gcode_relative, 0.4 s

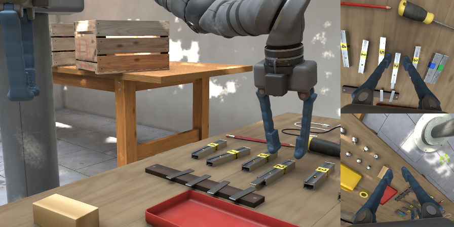R 560 -38 895, 0 0 -100, -96 28 0, 28. L 614 411 765, -9 18 -98, 90 43 0, 34. Camera 1162 -73 971, -89 40 -20, 41 91 -1

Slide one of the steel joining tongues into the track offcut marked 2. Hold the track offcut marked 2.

T2 G91 G1 X-36.5 Y21.5 Z60.4
